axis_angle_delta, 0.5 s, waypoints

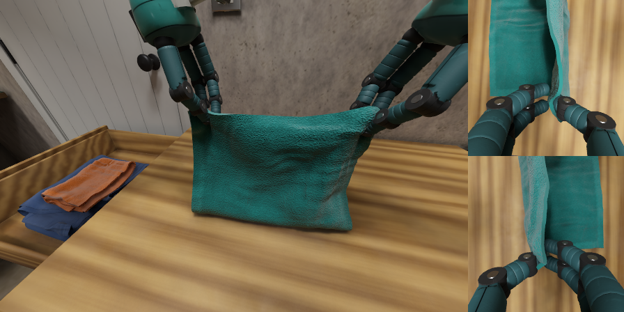R 402 -146 984, 6 30 -95, 99 -10 3, 0, tips 0 -8 145, 12 4 147, -12 3 147. L 426 74 983, 0 -30 -95, -99 12 -3, 0, tips 0 10 146, 12 -4 147, -12 -3 147. Base. Head 6 34. Camera 196 9 1060, 82 8 -56, 10 -99 0

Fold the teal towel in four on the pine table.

right position: 4.0 -0.5 -3.8; rotation: 0.20 0.98 -0.06 3.2; thumb: 0.0 2.7 -1.7; index: 0.0 -2.2 -1.3; middle: 0.0 -2.2 -1.2
left position: 4.0 -0.4 -3.8; rotation: 0.07 0.99 0.14 3.1; thumb: 0.0 -2.9 -1.7; index: 0.0 2.3 -1.4; middle: 0.0 2.3 -1.3
base: 0.0 0.0 0.0
